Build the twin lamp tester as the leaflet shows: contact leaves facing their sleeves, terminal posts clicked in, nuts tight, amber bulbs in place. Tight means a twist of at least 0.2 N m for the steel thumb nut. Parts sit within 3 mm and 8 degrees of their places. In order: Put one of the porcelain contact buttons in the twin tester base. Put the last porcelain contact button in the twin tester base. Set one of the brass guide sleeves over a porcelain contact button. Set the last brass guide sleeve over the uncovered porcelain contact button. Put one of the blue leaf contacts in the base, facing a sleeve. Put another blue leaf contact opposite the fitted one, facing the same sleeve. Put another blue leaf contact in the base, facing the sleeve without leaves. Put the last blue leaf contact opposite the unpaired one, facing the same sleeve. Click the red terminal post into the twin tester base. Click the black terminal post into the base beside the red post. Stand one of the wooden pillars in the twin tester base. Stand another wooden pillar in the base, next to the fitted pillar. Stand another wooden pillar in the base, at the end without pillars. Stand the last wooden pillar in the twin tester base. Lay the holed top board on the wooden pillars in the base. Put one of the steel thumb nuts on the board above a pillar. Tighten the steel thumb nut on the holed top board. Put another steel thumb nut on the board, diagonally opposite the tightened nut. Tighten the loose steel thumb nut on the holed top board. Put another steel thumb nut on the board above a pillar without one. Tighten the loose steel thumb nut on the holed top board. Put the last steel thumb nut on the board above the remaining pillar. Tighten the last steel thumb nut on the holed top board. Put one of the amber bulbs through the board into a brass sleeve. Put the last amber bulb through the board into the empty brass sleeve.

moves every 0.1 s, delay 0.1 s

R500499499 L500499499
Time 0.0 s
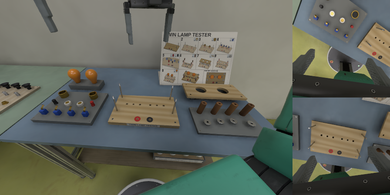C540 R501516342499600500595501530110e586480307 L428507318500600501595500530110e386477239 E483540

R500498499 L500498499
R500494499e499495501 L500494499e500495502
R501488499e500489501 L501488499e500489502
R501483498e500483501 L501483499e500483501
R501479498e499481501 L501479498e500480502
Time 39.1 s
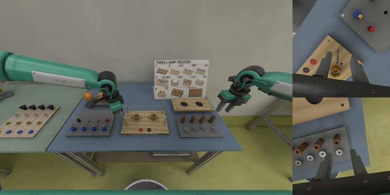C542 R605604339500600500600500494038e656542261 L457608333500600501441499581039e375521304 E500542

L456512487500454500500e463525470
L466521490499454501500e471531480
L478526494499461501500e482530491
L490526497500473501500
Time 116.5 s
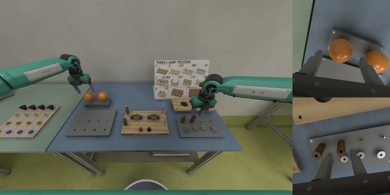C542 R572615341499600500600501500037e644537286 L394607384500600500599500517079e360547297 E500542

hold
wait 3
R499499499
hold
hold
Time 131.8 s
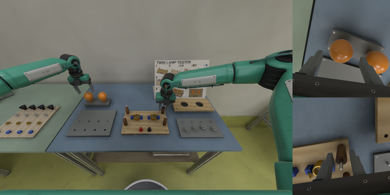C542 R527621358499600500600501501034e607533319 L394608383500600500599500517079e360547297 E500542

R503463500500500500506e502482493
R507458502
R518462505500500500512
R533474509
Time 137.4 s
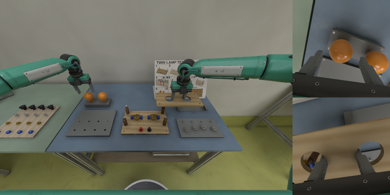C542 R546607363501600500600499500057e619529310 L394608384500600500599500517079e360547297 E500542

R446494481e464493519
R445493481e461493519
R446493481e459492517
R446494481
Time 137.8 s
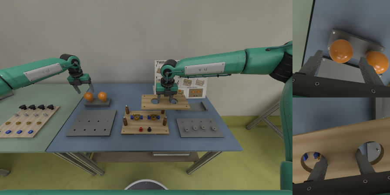C542 R520605355501600500600499500057e600524319 L394607384500600500599500517079e360547297 E500542

R447498481
R451502482
R468510487
R486516494
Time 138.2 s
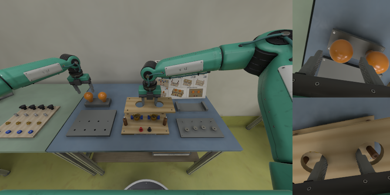C542 R499605347501600499600499500057e584524324 L394607384500600500599500517079e360547297 E500542

R498513498
R501504499
hold
hold
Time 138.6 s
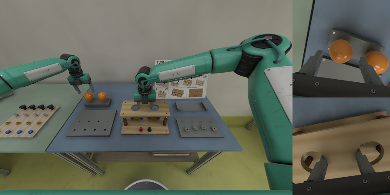C542 R497609347500600499600500500057e583526325 L394607384500600500599500517079e360547297 E500542

R501503499e497501501
R501508499e497503502
R501509499e498504502
R501508499
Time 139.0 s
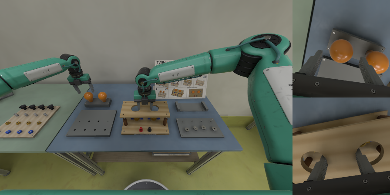C542 R497611347500600500600500500057e583526326 L394607384500600500599500517079e360547297 E500542

R501510499
R501512498
R501512498
R501511499
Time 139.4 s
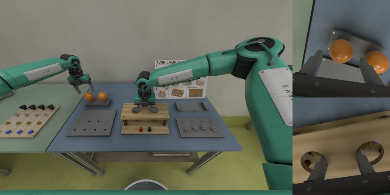C542 R497616347500600500600500500057e582529327 L394607384500600500599500517079e360547297 E500542

R501508499
hold
R501500499
hold
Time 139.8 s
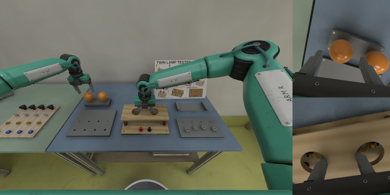C542 R497619347500600499600500500057e582530327 L394608384500600500599500517079e360547297 E500542

R501500499500500500516
hold
hold
hold
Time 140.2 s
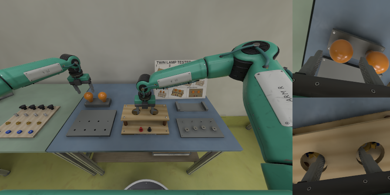C542 R497619347500600499600500500073e582530327 L394607384500600500599500517079e360547297 E500542

R501497499
R501490499
R503480498501499500494
R515474494501496500500
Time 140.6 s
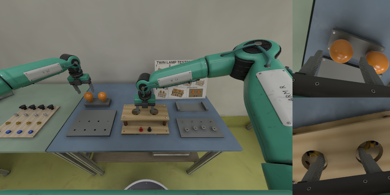C542 R497616347500600499600500500072e582530327 L394607384500600500599500517079e360547297 E500542

R529474490500494500496
R542482486500493500500e540490484
R549491483500492500496e545494481
R552496482500492500500e549498478
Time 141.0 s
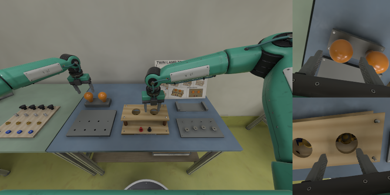C542 R513608342500600500599500511059e599524320 L394607384500600500599500517079e360547297 E500542

R552497482500492500496e548502476
R552498482500493500500e548504473
R552498482500493500495e547506470
R552498482500492500500e545507467
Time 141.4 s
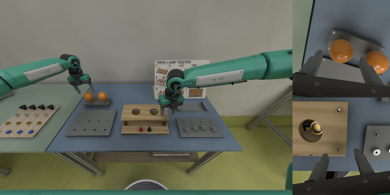C542 R531607335499600500598500520049e614524311 L394607384500600500599500517079e360547297 E500542

R552501482499492499495
R549509483500492499500
R544520485500491500494
R532533488500490500500e522522482
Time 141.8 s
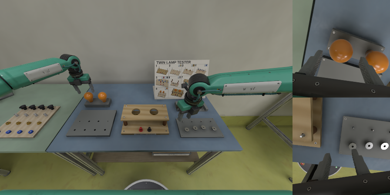C542 R554611328499600501594500533039e637531293 L394607384500600500599500517079e360547297 E500542

R520542492500491499500e511519495
R509537496500494499500
R502526498500496500500
R500512499
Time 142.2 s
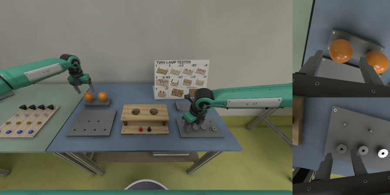C542 R559625326500600500591500542039e640537292 L394607384500600500599500517079e360547297 E500542

R500504499
hold
hold
R501505500500499500500
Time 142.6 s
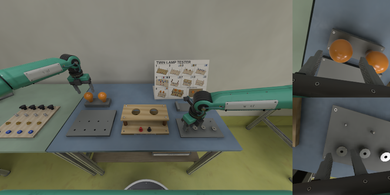C542 R559627326500600500590500543039e640539293 L394607384500600500599500517079e360547297 E500542

R501511500500497500500
R501514499
R501512498
R500507499
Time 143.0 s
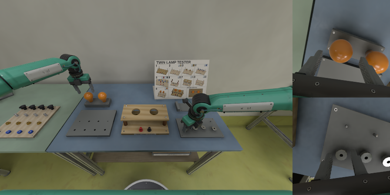C542 R559632326500600500589500545039e639541294 L394607384500600500599500517079e360547297 E500542

hold
R500500499
R500499499500499500469
hold
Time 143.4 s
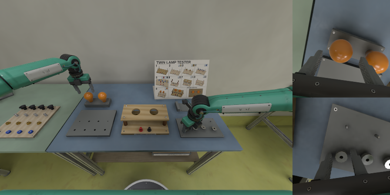C542 R559633326500600500589500546029e639542294 L394607384500600500599500517079e360547297 E500542

hold
hold
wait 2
R500489499500499500500
R499477499500498500500
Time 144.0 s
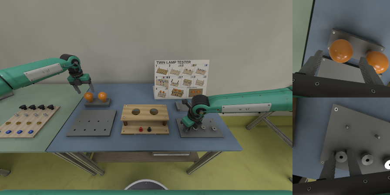C542 R559633326500600500589500546025e639542294 L394607384500600500599500517079e360547297 E500542

R493464500500495500500e497481498
R485457501500491500500e490476504
R471458503500489500500e480475515
R460466503500489500500e470478525
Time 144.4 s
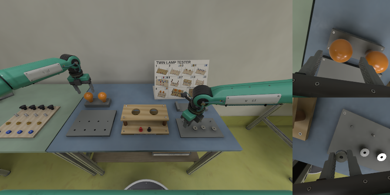C542 R553616327499600500583500556025e636532295 L394607384500600500599500517079e360547297 E500542

R452477504500490499500e460482534
R449485504500491500500e456486535
R447489505500491501500e453490534
R446489504500491501500e452492531
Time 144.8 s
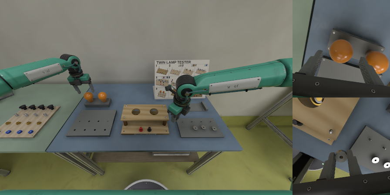C542 R535609329500600500575500566025e623526306 L394608384500600500599500517079e360547297 E500542

R447490504500491500500e451494529
R447490504501491501500e451495525
R447490505501491501500e451496522
R447490505500491501500e450498519
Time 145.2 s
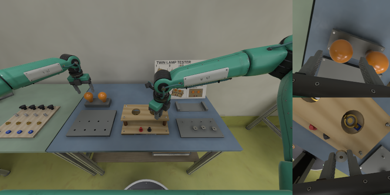C542 R512605331500600500566500575025e603523317 L394608384500600500599500517079e360547297 E500542

R447490505500492500500
R447489504500492501500
R447489504500491501500
R448490504501491501500e450502508
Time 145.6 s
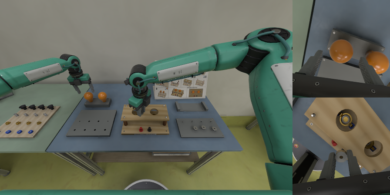C542 R490601333500600500556500583025e582522324 L394607384500600500599500517079e360547297 E500542

R449494504501491500500e450503506
R453499504501491500500e453508505
R469509502500493501500e468513505
R487516501500495501500e485513504
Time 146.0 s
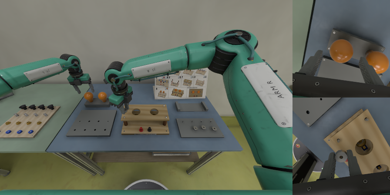C542 R469599335501600500545500589025e562524327 L394607384500600500599500517079e360547297 E500542

R499512500
hold
hold
R501499499
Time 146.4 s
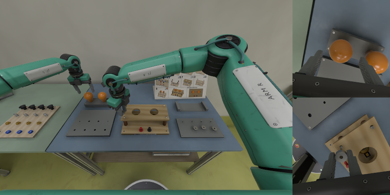C542 R467604335500600500542500591025e558527328 L394607384500600500599500517079e360546297 E500542

hold
hold
R502499499
R502499499
hold
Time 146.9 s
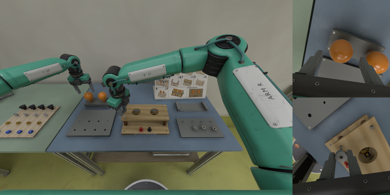C542 R467604336500600500542500591025e558527328 L394607384500600500599500517079e360547297 E500542

hold
R502506499500498500500
R502513499500496500500
R501516499500496500500
R500513499500497500500
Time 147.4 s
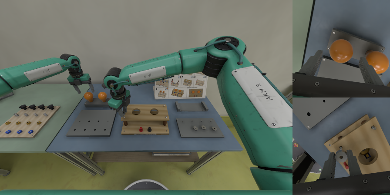C542 R468607336500600500539500592025e558529329 L394607384500600500599500517079e360547297 E500542

R501510499
R501507499
R501507499
R501508499
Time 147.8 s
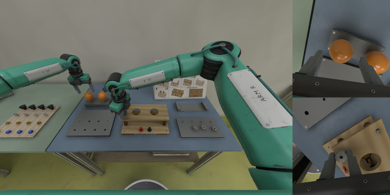C542 R468611336500600500538500593025e557531330 L394607384500600500599500517079e360547297 E500542

hold
hold
R501501500501523500500
R501501500501546500500e495490497
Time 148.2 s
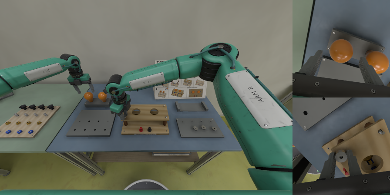C542 R468613336500600500538500593025e557532330 L394607384500600500599500517079e360547297 E500542

R501501500500557500500
R501501500500559500500e493486495
R502501500501559500500
R502501500501558500500
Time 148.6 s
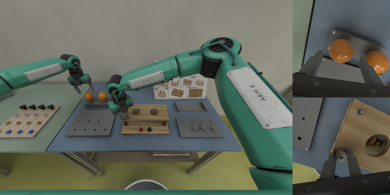C542 R467613336500600500594500535025e555525328 L394607384500600500599500517079e360547297 E500542

R502501500500559500500e491486494
R502501499500559500500
R502501499500559499500
R502501499500558499500e487483491
